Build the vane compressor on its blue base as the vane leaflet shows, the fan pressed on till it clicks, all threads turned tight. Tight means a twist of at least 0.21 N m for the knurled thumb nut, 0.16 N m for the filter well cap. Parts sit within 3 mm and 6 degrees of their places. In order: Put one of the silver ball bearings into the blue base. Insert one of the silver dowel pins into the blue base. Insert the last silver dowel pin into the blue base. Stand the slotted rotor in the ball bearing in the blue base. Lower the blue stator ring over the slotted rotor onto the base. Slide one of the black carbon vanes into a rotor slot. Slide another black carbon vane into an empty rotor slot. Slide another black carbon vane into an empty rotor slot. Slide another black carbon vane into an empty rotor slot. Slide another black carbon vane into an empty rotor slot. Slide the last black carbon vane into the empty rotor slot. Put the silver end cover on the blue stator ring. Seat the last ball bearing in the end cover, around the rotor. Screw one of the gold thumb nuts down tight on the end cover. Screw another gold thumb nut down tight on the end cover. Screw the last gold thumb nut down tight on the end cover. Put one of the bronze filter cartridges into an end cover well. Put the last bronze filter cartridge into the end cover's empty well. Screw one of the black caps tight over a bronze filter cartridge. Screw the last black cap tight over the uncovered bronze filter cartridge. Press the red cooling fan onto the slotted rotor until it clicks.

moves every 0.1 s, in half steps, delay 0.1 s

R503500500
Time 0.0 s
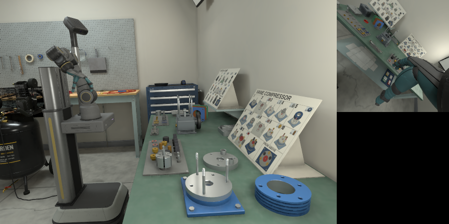C511 R387517507500600500600500500081t513490603i520589604m505590605e341471579

hold
Ri501500500
Rm501500500
Ri502500500m502500500
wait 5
B500499500
B501495500
B502490500
B504485500
B505480501
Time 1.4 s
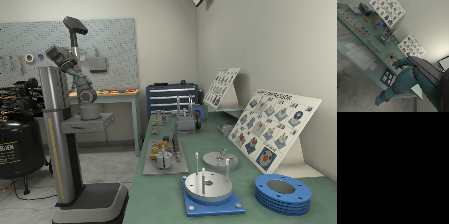C511 R387517505500600500600500500081t513490603i520589604m505590605e342471577

B506475501
B506471501
B508466501
B509461501
B510456501
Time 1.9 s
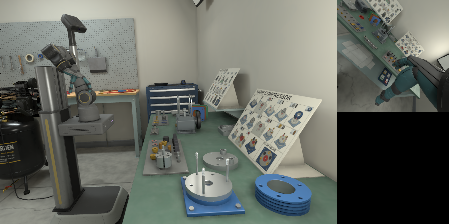C511 R391517490500600500600500500081t513490603i520589604m505590605e345471564

B511453501
B512449501
B512445501
B513441501
B514438502
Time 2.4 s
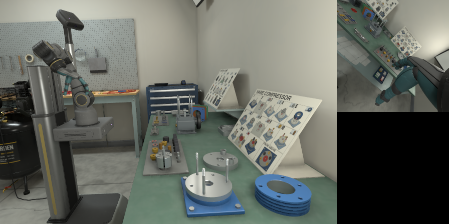C511 R397517465500600500600500501081t513490603i520589604m505590605e351471540

B515435502
B516432502
B516429502
B517427502
B517426502
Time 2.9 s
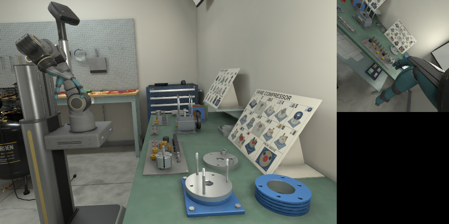C511 R405517435500600500600500501081t513490603i520589604m505590605e359471506

B517425501
B517423502
B518422502
B518421502
B518421502
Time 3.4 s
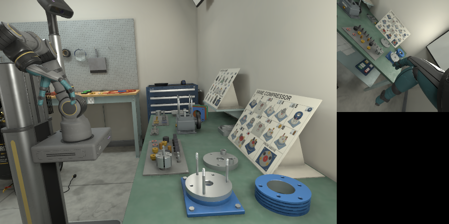C511 R416517392500600500600500502081t513490603i520589604m505590605e368471468

B518422502
B518423502
B518423502
B517424502
B517425502
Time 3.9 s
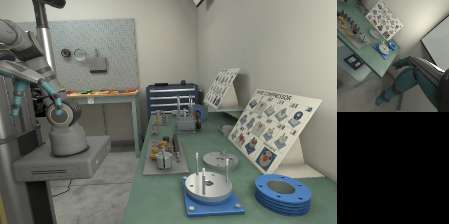C511 R427517353500600500600500503081t513490603i520589604m505590605e378471428

B517427502
B516429501
B515432501
B515434502
B515437502
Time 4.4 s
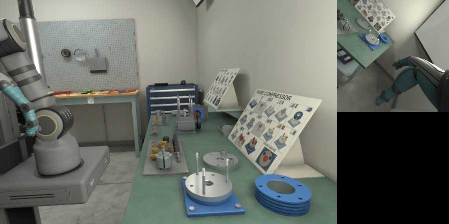C511 R435517321500600500600500503081t513490603i520589604m505590605e388471392

B514441501
B513445501
B512448501
B511451501
B510456501
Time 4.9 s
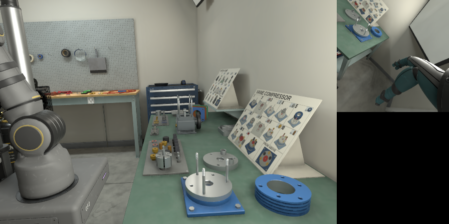C511 R444517292500600500600500504081t513490603i520589604m505590605e396471363

B509460501
B508465501
B507469501
B506475501
B505479501
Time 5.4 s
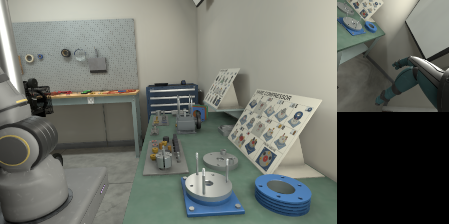C511 R450517271500600500600500504081t513490603i520589604m505590605e401471343

B503484500
B502489500
hold
hold
hold
